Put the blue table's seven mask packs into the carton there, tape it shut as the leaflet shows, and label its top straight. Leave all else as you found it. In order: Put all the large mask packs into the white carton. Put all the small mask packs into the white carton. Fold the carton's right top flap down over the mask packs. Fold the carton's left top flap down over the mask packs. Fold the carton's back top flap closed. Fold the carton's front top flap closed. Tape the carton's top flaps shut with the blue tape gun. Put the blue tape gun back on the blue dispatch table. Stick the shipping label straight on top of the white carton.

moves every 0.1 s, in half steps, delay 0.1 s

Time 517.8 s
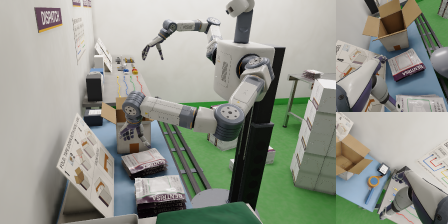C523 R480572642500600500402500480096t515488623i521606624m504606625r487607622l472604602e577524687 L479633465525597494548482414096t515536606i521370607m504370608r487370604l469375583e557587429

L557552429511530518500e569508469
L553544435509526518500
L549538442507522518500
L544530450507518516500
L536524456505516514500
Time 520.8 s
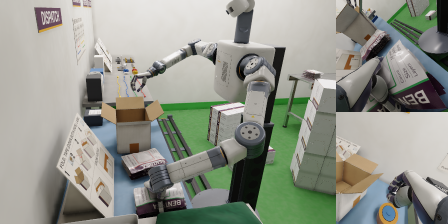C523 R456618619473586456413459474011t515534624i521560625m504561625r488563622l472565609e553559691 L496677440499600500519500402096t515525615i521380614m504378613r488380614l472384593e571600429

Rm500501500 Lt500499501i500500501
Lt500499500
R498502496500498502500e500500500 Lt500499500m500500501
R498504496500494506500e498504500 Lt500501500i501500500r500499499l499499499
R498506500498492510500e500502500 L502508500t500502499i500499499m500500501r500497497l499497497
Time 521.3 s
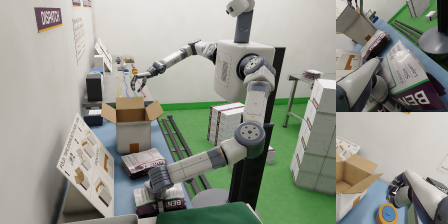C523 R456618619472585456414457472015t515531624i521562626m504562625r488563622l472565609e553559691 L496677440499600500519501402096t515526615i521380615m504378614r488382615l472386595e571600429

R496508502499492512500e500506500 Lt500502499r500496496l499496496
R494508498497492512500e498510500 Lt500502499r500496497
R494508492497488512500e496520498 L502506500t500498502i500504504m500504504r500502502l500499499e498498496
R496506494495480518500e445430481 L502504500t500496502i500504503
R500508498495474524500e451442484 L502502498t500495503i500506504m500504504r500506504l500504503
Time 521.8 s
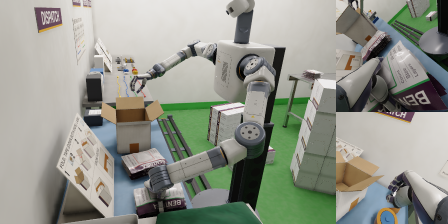C523 R455620619467581452421449467016t515531624i521562626m504562625r488563622l472565609e552562690 L496677440499600501519501402096t515527615i521380616m504379616r488380614l472385594e571599428

R498502502494466532500 L502502498t500495503i500507504m500506504r500506504
R498502504494456540500 L502500498t500490506m500507504r500506504l500506504
R500506508496446542500 L502500498t500489506i500506504m500508504r500506503
R502506508498442540500 L502498498t500489506i500506504m500514507r500506503l499504503
R502506506502444532500 Lt500489505i501507504m500508504r500506503
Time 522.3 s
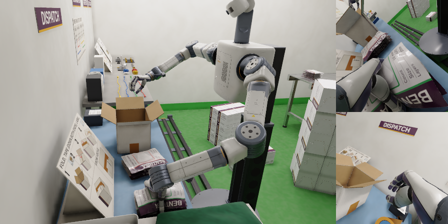C523 R454620619464572441444433452016t515531624i521562626m504562625r488563622l472565609e547563689 L496676440499600501519501402096t515521619i521387621m504383621r488388619l472395602e571599428

R502506502505452520500 L500500498t500501499i501509504m500513504r500510503l500504502
R498502498507460512500 L502502496t499504497i500509504m500510503r500505502
R498500498508460510500 L502502496i500513503m500514503r499509501
R496498498510462508500 Li500511502m500514502r499505500l500504502
R496500498512462505500 L502502496i500498500r500510500
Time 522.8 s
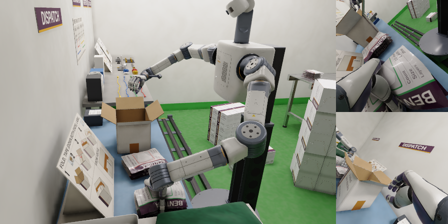C523 R455620619479572434474431433016t515531624i521562626m504562625r488563622l472565609e537566685 L496675440499600502519502402096t515524617i521401626m504394624r487399622l472400604e571599428

R494498496514462503500 Lm500510501r500505500
R494500496518462499500 Lm501511501r500505500l500492496
R494498496518466499500 Lt500490504i500504501m501503501r499500500
R496496498512478499500 L502502496t500474507i500514503m500507501l500496498
R498498498506490500500 Lt500458507i500522504m500512501l500502501
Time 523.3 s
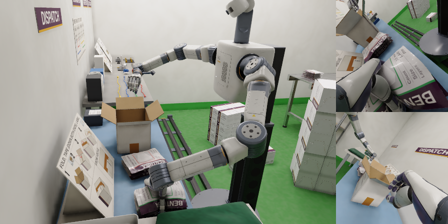C523 R454620619496580440496440420016t515531624i521562626m504562625r488563622l472565609e527566678 L496675440499600502519502402096t516516621i521402626m504400625r487403621l472395602e572598428

Lt501457503i500521502m500514500r500502500
L502504496t501465500i500517501m500511500r500503500
Lt501464499i500520495m500515498r500509500l500499499
R498500498 Lt501469496i500518494m500515498r500514500
Lt501476495i500519493m500512498r500514500l500498499
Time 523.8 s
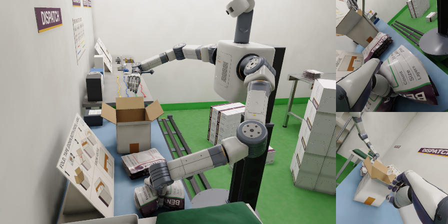C523 R454620619497580440497440420016t515531624i521562626m504562625r488563622l472565609e526566678 L496674440499600501519501402035t516475626i520427626m504422624r487411621l472396602e572598427

Lt502472487i500525492m500524497r500517500l500498499
Lt501484493i500517497m500519499r500525500
Lt499498498i500508499m500511500
Lt499505502i500503501m500504501r500516500
Lt499503501i500502501r501504499l500499499
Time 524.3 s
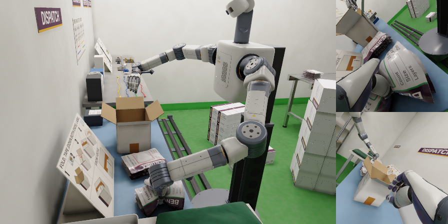C523 R454620619497580440497440420016t515531624i521562626m504562625r488563622l472565609e526566678 L496674440500600501519501402015t517470622i520439624m504441624r487437623l472394601e572598427

Lt499502501i500502501r501504499
Lt499501500r501504499
L502492496t499500500i501499500m500499500r500502499l500505503
L502476496t499500500i501494500m500492500r500496499l499515507
L500450500500498500500t499500500i500492500m500488500r500491499l500522508
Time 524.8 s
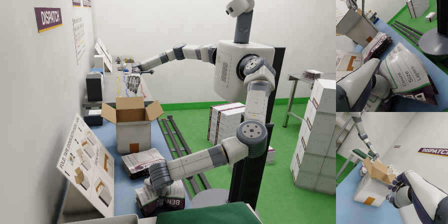C523 R454620619497580441497440420016t515531624i521562626m504562625r488563622l472565609e526566678 L497673440500600500519500402028t516479624i521434625m504438625r487436622l472400604e572597427

L498426506500496500500t499499500i500494500m500489500r500491499l500520505
L498404508500490500500i500497500m501493500r500494499l500514502
L497392512500488500500t499496500i500499500m501496500l501511501
L497386514500486500500t500495500i500503500m500501500r500506500l501509500
L493384518500486498500t501487498i500508499m500505499r500508500l501510500e519452477
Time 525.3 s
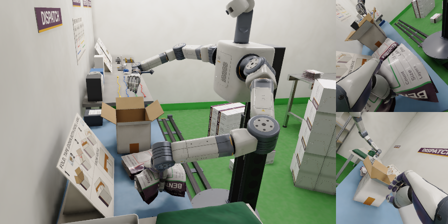C523 R454620619497580440497440420016t515531624i521562626m504562625r488563622l472565609e526566678 L496650442500600500526500403042t515482625i521426626m504426625r487427621l472425609e578588421

L488392537500482498500t501478495i500513497m500508498e511460483
L479404559500476500500t501476494i500513497m500507498e502470490
L470418584500468500500t500484496i500509498r500503500l500504500e492480496
L461424598500464500500t500495499i500504499m500502500r500504500l500504500
L457428608502462500500t499500501i500501500m500501501r500504500l500504500
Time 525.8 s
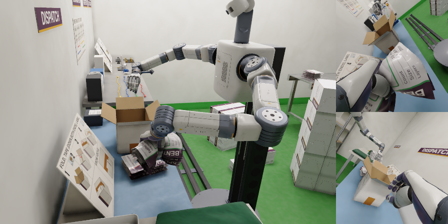C523 R454620619497580441497440420016t515531624i521562626m504562625r488563622l472565609e526566678 L490627457500600499547499412019t517468622i521435624m504434624r487434622l472432610e578581418

L455428612502462500500t499501501i500501501m500500501r500504500l501504500
L457434612500462500500t499500501i500501501
L457438614500462500500t499498500r500503500l501503500
L458454616500458498500t499497499m500501500l500503499
L456470622500454494500t499496499
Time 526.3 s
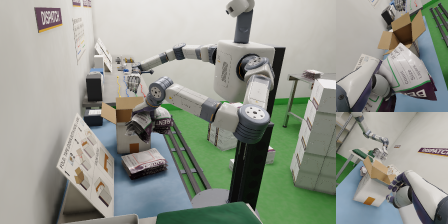C523 R454620619497580441497441420016t515531624i521562626m504562625r488563622l472565609e526566678 L480612484501600499573499431029t516477625i521432626m504434625r487437622l472435610e562582424

L454484628498450492500t499496499r500502499e393502563
L452492630498450492500
L452494630498448492500
L454496632498448490500t500496500i500502500
L456496628498448492500
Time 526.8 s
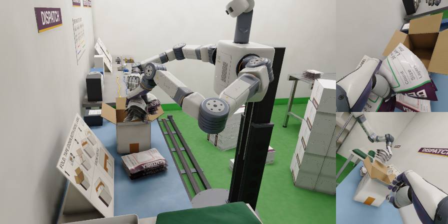C523 R454620619497580441497441420016t515531624i521562626m504562625r488563622l472565609e526566678 L468610516509600499594491467031t515479625i521432626m504434625r487438622l472436609e535583445

L456496630498450492500
L454496630498450492500
L456498628498450492500e431476647
L461512614496454492500e450478637
L468530592498462494500
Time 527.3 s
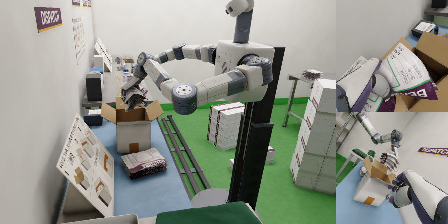C523 R454620619497580441497441420016t515531624i521562626m504562625r488563622l472565609e526566678 L458610547516599502598484509032t516480625i521431626m504434625r487438622l472436609e517579479

L481558555498476496500
L491584524
L498602504
L500608500
L500606500e518546499
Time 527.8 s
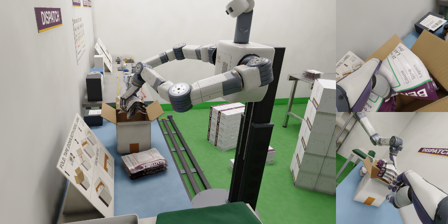C523 R454620618497580441497441420016t515531624i521562626m504562625r488563622l472565609e526566678 L455630554518598503596482519032t516480625i521431626m504434625r487438622l472436609e517587489

L502606500e518544501
L502606500e518542505
L502606500e512528507
L500598500e510520510
L500588498e511522514
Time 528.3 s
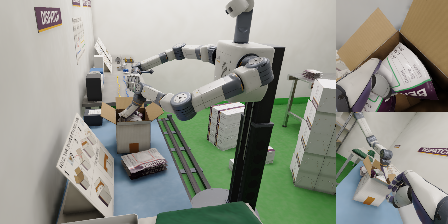C523 R454620619497580441497440420016t515531624i521562626m504562625r488563622l472565609e526566678 L455656555518598503597482519032t516480625i521431626m504434625r487438622l472436609e521595491

L500574500e513526515
L500562500e513522513
L500540500t499501501i500496501m500493502r500493502l500494501
Lt499517501i501479502m500476503r500478503l499481501
Lt500529498i500467498m500468501r500462500l499465495
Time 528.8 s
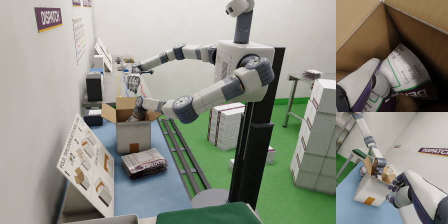C523 R454620619497580441497440420016t515531624i521562626m504562625r488563622l472565609e526566678 L455669555517598503597482519050t515488626i521421628m504424627r487428624l471427610e523600494

Lt500527496i500471495m500469497r501467497l501468491
Lt500520495i500479494m500481497r501474495l502478490
L500500500t500512496i500488496m500491498r500489497l501492495
Lt500503499i500499500r500497499l500498499
Lt500497501i500504502l500501501
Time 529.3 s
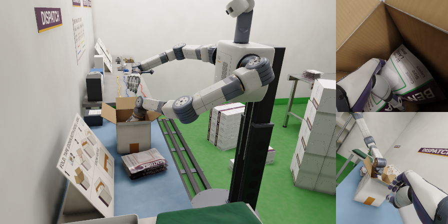C523 R454620619497580441497440420016t515531624i521562626m504562625r488563622l472565609e526566678 L455669554517598503597482519096t515519621i521388622m504393625r487391620l472394600e523600494

Lt500495502i500505502
hold
hold
hold
L502456500500504500500
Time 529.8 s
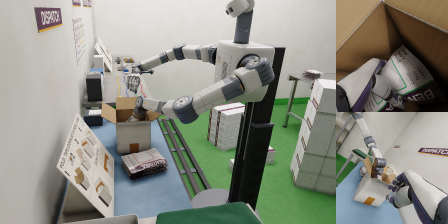C523 R454620619497580441497440420016t515531624i521562626m504562625r488563622l472565609e526566678 L455669555517598503597482519096t516514622i521393624m504393625r488391620l472395601e523600494

L502410498500506500500
L500378498500508500500
L502382496500508500500e478448467
L502380498500510500500e479444471
L502382498500508500500e481444477
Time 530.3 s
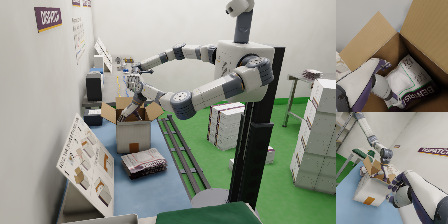C523 R454620619497580441497440420016t515531624i521562626m504562625r488563622l472565609e526566678 L456644554517599502598483513096t516514623i521393624m504393625r488391620l472395601e519590486

L502382500500508498500e483446487
L502382496500508498500e485444487
L505394486500510498500e489450479
L511410473500514500500t500503498i500496498m500496498r500497498l499496497e496460464
L520438449502526502500e511478431
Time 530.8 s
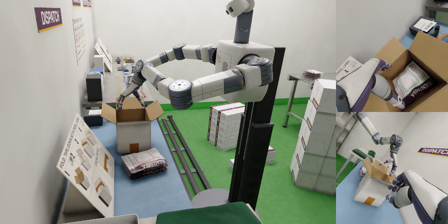C523 R454620619497580440497440420016t515531624i521562626m504562625r488563622l472565609e526566678 L457617551517599501598483505096t516514622i521392623m504392624r488391620l472394601e516578481

L526464425504540506500t500505497i500495497m500495497r500495498l500495497
L533488400504550506500t499505497i500496497m500496497r500495498l500496497
L537500390504552506500t499505497i500495497m500495497r500495497l500496497
L539502388504552506500t499506496i500494496m500495496r500495496l500496496
L539504388504552506500i500494496m500495496r500495496l500495496
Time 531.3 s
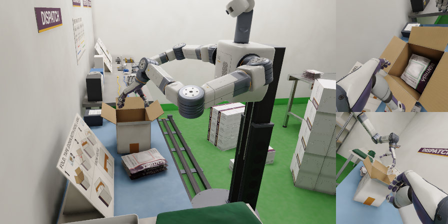C523 R454620618497580440497440420016t515531624i521562626m504562625r488563622l472565609e526566678 L465613529511599498593489466096t515522618i521384618m504384619r488383616l472386595e527579454

L539502390506552506500t500506496i500494496m500494496r500494496l500495496e585500392
L539504388506552506500t500505497i500495496m500494496r500494496l499495496e587498404
L539504386504552508500t500507496i500495496m500494496r500495496l499496496
L539506388504552506500i500495496m500495496r500495496l499496496
L539506390504552506500t501505495i500494495m500495495r500495495l499496495
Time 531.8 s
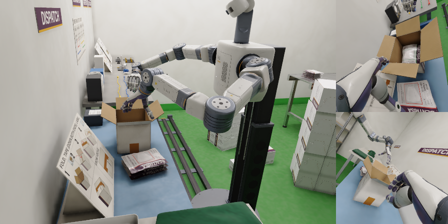C523 R454620618497580440497440420016t515531624i521562626m504562625r488563622l472565609e526566678 L474613501504600498570496429096t515531612i521376612m504375613r487374609l471379588e549579431

L535510398504550506500t500505494i500495495m500495495r500495495l499496495
L526530421502540506500l499497496
L518554451502528504500t500502498
L507584486
L498600510500506500500
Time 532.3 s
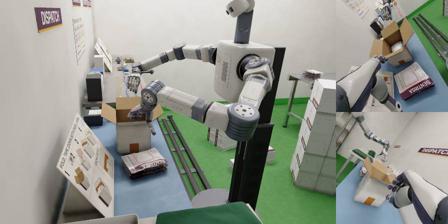C523 R454620618497580441497440420016t515531624i521562626m504562625r488563622l472565609e526566678 L480623485500600501547501412096t515536606i521371607m504370608r487369604l470377585e561583425

L493612528
L492610536e487542525
L492606544e481540529
L492596548
L494562536
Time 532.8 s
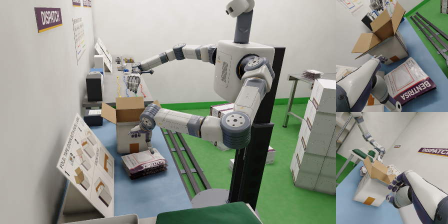C523 R454620619497580441497441420016t515531624i521562626m504562625r488563622l472565609e526566678 L478649494500600500546500411096t515536606i521371607m504370608r487369604l470377585e557594432

L497526516
hold
hold
hold
L500500500
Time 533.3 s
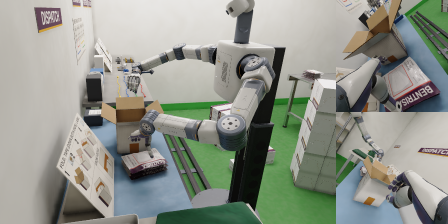C523 R454620619497580441497440420016t515531624i521562626m504562625r488563622l472565609e526566678 L478652496500600500546500411096t515536606i521371607m504370608r487369604l470377585e557595433

L500526500
L498570500
L498602500
L498604500
L500590500
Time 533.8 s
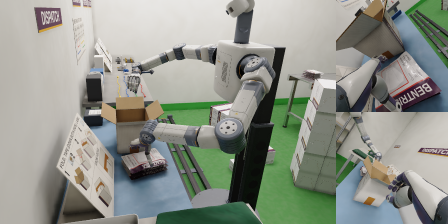C523 R454620619497580441497440420016t515531624i521562626m504562625r488563622l472565609e526566678 L477669496500600500546500411096t515536606i521371607m504370608r487369604l470377585e557602438

L500570500
L500544500
L500522500
hold
hold
